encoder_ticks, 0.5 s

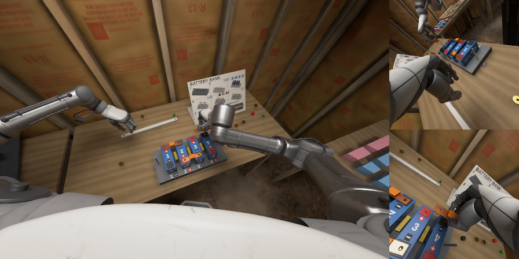R joints 42 32 -66 123 19 -84 62, 531 -4 205, 0 0 -100, 91 42 0, 17, tips 16 34 134, 26 67 135, 6 67 135, -11 47 60. L joints 21 77 -32 109 110 -65 -67, 485 401 193, 0 0 -100, -3 100 0, 28, tips 15 -28 135, 26 -73 135, 6 -72 135, -11 -43 71. Torso joints 923. Base. Head 5 55. Camera 127 9 761, 57 5 -82, 9 -100 0
2530,2411,1297,3453,2268,1088,2757,17,16,34,134,26,67,135,6,67,135,-11,47,60,2284,2929,1687,3287,3298,1310,1286,28,15,-28,135,26,-73,135,6,-72,135,-11,-43,71,923,0,0,2048,2109,2675

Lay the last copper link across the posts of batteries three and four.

2501,2360,1255,3358,2207,1158,2747,2,16,53,128,24,58,132,6,57,131,-11,46,60,2283,2929,1687,3287,3298,1311,1286,29,15,-28,134,26,-73,135,6,-72,135,-11,-43,71,923,0,0,2048,2110,2675
